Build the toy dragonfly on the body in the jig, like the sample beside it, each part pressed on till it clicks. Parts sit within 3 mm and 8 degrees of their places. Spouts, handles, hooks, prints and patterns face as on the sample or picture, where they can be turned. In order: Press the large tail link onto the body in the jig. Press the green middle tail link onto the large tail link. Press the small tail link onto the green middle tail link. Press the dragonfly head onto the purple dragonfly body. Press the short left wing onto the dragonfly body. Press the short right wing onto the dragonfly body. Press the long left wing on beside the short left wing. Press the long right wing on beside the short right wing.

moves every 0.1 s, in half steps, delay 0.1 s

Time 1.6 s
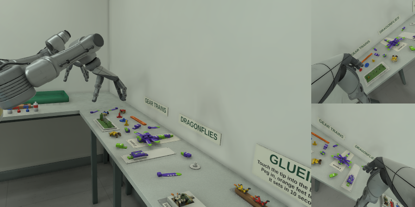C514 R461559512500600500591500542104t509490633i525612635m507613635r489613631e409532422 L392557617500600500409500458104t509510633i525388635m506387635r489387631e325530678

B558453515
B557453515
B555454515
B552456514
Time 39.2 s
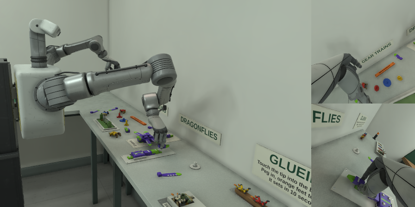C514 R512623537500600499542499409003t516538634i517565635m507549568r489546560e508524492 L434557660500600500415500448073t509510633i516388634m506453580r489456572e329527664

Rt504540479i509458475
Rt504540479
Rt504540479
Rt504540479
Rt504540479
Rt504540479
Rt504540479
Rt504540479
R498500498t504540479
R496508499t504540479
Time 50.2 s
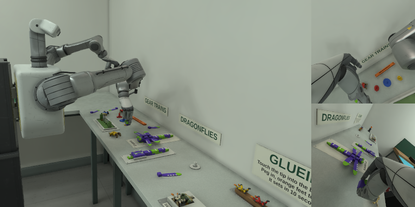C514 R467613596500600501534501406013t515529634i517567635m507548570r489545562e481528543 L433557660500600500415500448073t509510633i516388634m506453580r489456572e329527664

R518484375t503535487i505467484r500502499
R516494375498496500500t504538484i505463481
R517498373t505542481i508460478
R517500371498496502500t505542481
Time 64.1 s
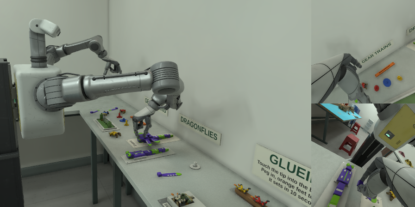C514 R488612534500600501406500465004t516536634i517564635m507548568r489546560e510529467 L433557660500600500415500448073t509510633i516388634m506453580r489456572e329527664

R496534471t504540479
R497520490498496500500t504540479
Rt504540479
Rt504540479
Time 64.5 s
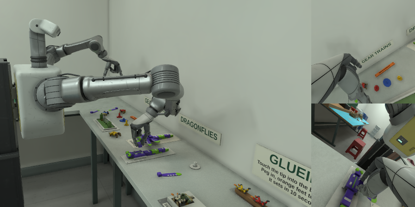C514 R487618528500600501409500457004t516537633i517564635m507548568r489546560e511531466 L434557660500600500415500448073t509510633i516388634m506453580r489456572e329527664

Rt504540479
Rt504540479
Rt504540479
Rt504540480
Rt504540480
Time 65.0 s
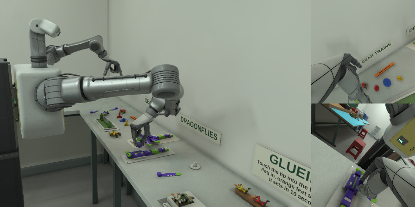C514 R487617528500600501409500457004t516536634i517564635m507548568r489546560e511531466 L434557660500600500415500448073t509510633i516388634m506453580r489456572e329527664

Rt504540480
R500506500497500504500t504540479
R503516505497498510500t504540479
R503520507497498510500t504540479
R502516502t503540479
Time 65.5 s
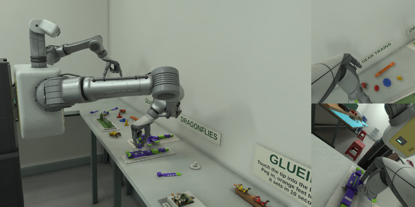C514 R488620529495600498410495457004t516536634i517564635m507548568r489546560e511535469 L434557660500600500415500448073t509510633i516388634m506453580r489456572e329527664

R498512498500500502500t503540479
R498510498t503540479
R498508498t503540479
Rt503540479e501498510
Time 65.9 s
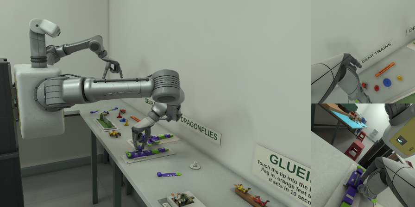C514 R488622529494600498410493457004t516536634i517564635m507548568r489546560e511536470 L433557660500600500415500448073t509510633i516388634m506453580r489456572e329527664

Rt503540479
Rt503540479
Rt503540479
Rt503540479
Rt503540479
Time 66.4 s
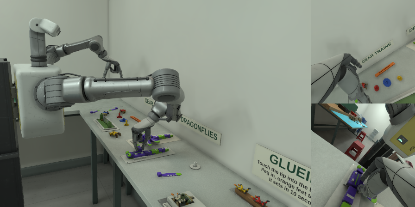C514 R488623529494600498410494457004t516537633i517565635m507548568r489546560e511536470 L433557660500600500415500448073t509510633i516388634m506453580r489456572e329526664

Rt503540479
R500504498t503540479
R500510498t503540479
R500514498t503540479
R501518496t503539480i509458475
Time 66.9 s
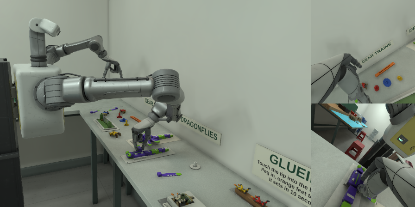C514 R488624529494600498410494457003t516537633i517565635m507548568r489546560e512536471 L433557660500600500415500448073t509510633i516388634m506453580r489456572e329526664

R501518496t502539480
Rt505539479i509459476
Rt505539479
Rt505539480
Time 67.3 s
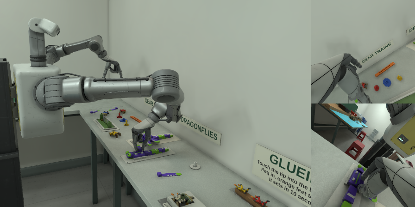C514 R488624529494600498410494457003t517538633i517566635m507548568r489546560e512536471 L433557660500600500415500448073t509510633i516388634m506453580r489456572e329526664

Rt505539480
Rt505538480
Rt505538480
Rt505538480
Rt505538480
Rt505538480
R499512496t503525490i505473489 L500502502500496500500t501495501i500507502
R499506496t501504499i501495499 L500512516500488500500t501492501i500511502
R499502496t500499500i500501500 L497524536500476500500t502490501i500513501
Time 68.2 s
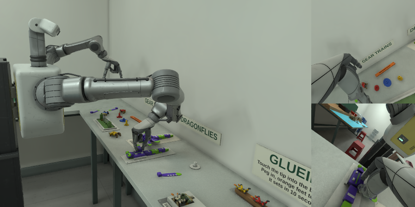C514 R488624529494600498410494457003t517538633i517566635m507548568r489546560e512536471 L433558661500600500416500446069t509507634i516391635m506453580r489456572e329526664

R498498498 L496538556500462500500t502490500i500511500
R498496498i500501500 L494550570500452500500t502491500i500509500
Rt500500499 L492558580502446500500t502491500i500509500
R498494498t500497500i500503500 L491560586502442500500t502490500i500510500
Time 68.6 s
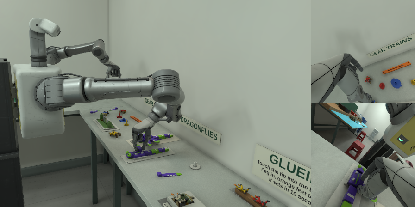C514 R488623529494600498410494457007t516536633i517569636m507548568r489546560e512536470 L433567673500600499434499425049t511495634i516406636m506453580r489456572e329528665

R498488498t499491500i500508499m500500502r500498504 L491562588502440500500t502490500i500509500
R498474498t498487501i500512500m500499508r500497507 L491564588502440500500t502490500i500509500
R501458496t498487501i500511500m500500506r500498508 L491564590502440500500t502491500i500505500
R503438490500502500500m500500507r500499506 L491564590502440500500t499500500i500504499
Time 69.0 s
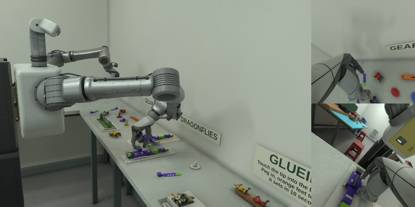C514 R488620529494600498410494457021t515526633i517578635m507547572r489544565e511535470 L431580692500600499470499405032t513483634i516417636m506453580r489456572e334533667

R511416477500510498500i499502500m500500506r500500504 L493564588504440501500t500488498i501517497m500500498r500500498
R524406457500520498500t500499500m500499505r500500503 L493564588504440501500t500502500i500501500m500499500r500500499
R542420431500532498500i500499500 L491564586504440501500t500499500
R556442411500540498500m500500501e466470388 L492566584502440500500t499502501m500500502r500500501
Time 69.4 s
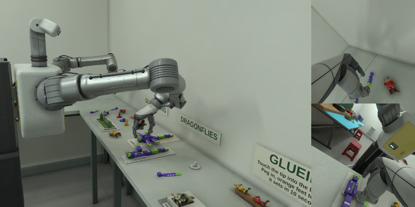C514 R493601522495600500405496469028t514520634i516582635m507547579r489544571e508524455 L430596714501600499518499402025t514479634i517423635m506453579r489456571e348544670

R565466398500548498500e460480387 L494568582502444500500
R568484395498550498500 L495570576502448502500t500499500
R568496395499550496500 L497568564504456501500
R566502396499550496500 L495566548504466501500
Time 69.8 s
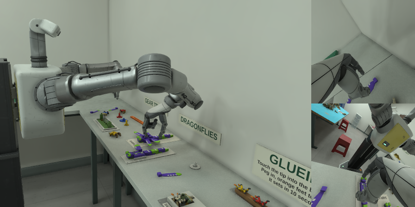C514 R507597501497600501400497503028t514520634i516581635m507547580r489544571e498521431 L429610729500600499552499415026t514478634i517420636m506453581r489456571e362553670

R561504402499546496500 L494552525502482500500
R551508416496538497500 L497534510502492500500
R532516446498526498500 L498516502
R516518472498514498500
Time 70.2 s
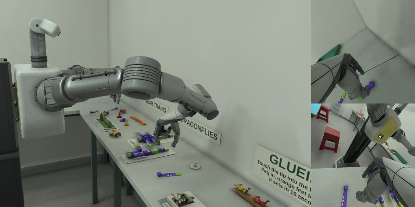C514 R518599484499600501405499531028t514520634i516581635m507547580r489544571e491523419 L428618733500600500560500420026t514478634i517420636m506453581r489456571e367557669

R505512491 L500500500
hold
hold
hold
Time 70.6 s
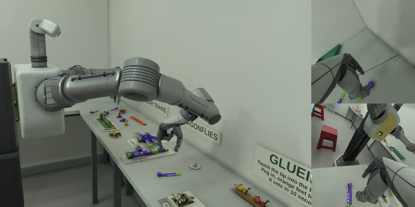C514 R519600483500600500406500533028t514520634i516581635m507547580r489544571e491523418 L428618733500600500560500420026t514478634i517420636m506453581r489456571e368557669

hold
R498498500
R498498502
hold
R498500502 L496498499
hold
